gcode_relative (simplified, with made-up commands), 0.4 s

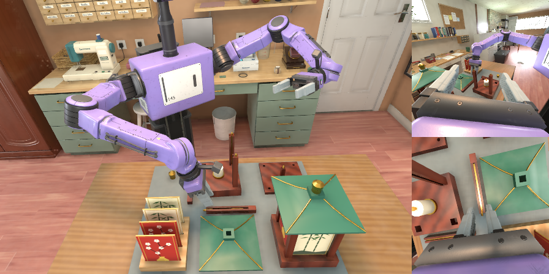R 586 -167 83, 18 29 -94, 85 -53 0, 27. L 515 206 316, 1 -100 -6, -97 0 -24, 94. Base. Camera 1050 -403 733, -70 37 -61, 51 86 -7

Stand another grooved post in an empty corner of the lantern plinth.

T1 G91 G1 X2.5 Y3.9 Z-29.5 A0.0 B0.0 C0.0 S20.9
